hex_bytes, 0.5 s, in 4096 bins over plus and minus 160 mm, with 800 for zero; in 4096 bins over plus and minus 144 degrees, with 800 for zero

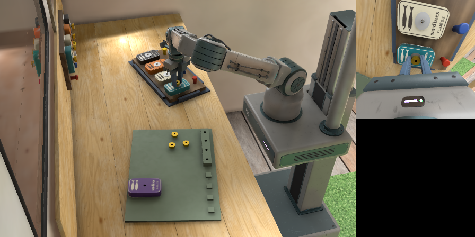R -14 1107 1493, 0 100 -1, 71 0 71, 24. Base. Camera 1174, -1 66 75, 100 1 0

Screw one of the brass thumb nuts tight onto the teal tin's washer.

7FA8048018018048029C4801800801
